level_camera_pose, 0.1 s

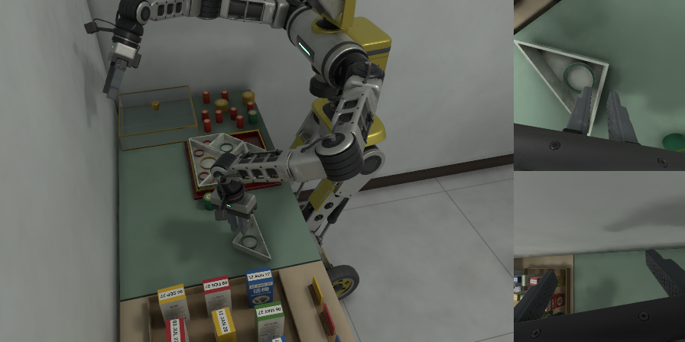R -371 595 930, -34 77 -54, -39 41 83, 110. L -52 915 754, 12 99 -6, -88 13 46, 20. Base. Camera 1720, 0 68 73, 100 0 0
R407649483466577446461541583110 L487729439512599494412513546020 B500500500

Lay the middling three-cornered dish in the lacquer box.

L487732439511599494412513546020
